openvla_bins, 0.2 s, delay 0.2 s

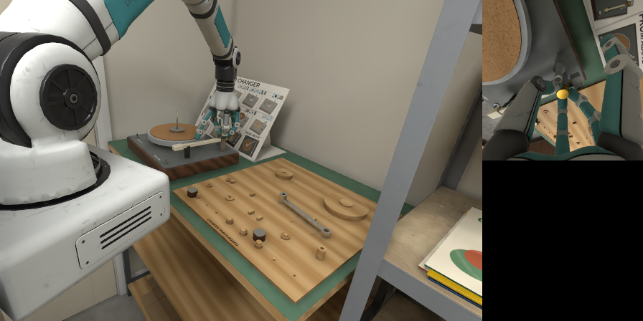R -64 -95 979, -8 91 41, 75 33 -58, 14, tips 0 -14 146, 89 -29 145, 9 12 146, -10 13 145, -89 -29 145. Base. Camera 436, 8 -91 -41

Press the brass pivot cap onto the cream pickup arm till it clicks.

128 128 128 128 128 128 29 128 127 128 127 128 129 128 129 128 128 129 128 128 128 128 128 128 128
